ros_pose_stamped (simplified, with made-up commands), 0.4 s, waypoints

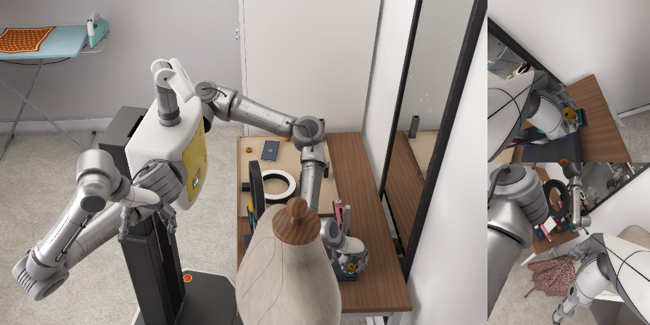R 129 -428 570, -3 -22 -97, 76 63 -17, 104, tips 9 -10 133, 25 112 135, 7 113 135, -11 113 131. L 661 -122 153, -1 1 -100, -90 -44 1, 21, tips 16 -33 134, 25 -68 135, 7 -73 135, -11 -43 69. Base. Camera 588 -1190 1515, -19 73 -65, 98 22 -4
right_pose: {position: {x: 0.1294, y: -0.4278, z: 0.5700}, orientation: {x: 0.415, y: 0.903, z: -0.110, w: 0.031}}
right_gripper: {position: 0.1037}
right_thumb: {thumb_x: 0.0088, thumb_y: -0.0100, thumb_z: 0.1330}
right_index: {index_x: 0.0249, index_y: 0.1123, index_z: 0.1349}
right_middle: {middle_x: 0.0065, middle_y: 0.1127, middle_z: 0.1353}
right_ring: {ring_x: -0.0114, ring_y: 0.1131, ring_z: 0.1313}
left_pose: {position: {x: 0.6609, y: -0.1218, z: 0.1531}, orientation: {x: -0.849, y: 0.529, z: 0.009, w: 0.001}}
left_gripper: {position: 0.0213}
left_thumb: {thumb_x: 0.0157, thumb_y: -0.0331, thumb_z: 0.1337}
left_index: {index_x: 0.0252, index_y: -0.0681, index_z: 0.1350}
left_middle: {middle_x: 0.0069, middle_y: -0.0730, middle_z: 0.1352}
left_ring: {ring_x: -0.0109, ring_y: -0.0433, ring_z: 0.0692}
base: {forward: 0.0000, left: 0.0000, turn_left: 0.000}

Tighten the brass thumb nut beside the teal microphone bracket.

right_pose: {position: {x: 0.1297, y: -0.4270, z: 0.5704}, orientation: {x: 0.415, y: 0.903, z: -0.110, w: 0.031}}
right_thumb: {thumb_x: 0.0088, thumb_y: -0.0099, thumb_z: 0.1331}
right_index: {index_x: 0.0249, index_y: 0.1122, index_z: 0.1349}
right_middle: {middle_x: 0.0065, middle_y: 0.1127, middle_z: 0.1354}
right_ring: {ring_x: -0.0114, ring_y: 0.1130, ring_z: 0.1314}
left_pose: {position: {x: 0.6588, y: -0.1211, z: 0.1530}, orientation: {x: -0.577, y: 0.817, z: 0.008, w: -0.004}}
left_gripper: {position: 0.0063}
left_thumb: {thumb_x: 0.0163, thumb_y: -0.0431, thumb_z: 0.1314}
left_index: {index_x: 0.0247, index_y: -0.0647, index_z: 0.1345}
left_middle: {middle_x: 0.0069, middle_y: -0.0650, middle_z: 0.1332}
left_ring: {ring_x: -0.0109, ring_y: -0.0434, ring_z: 0.0643}
base: {forward: 0.0000, left: -0.0001, turn_left: 0.000}
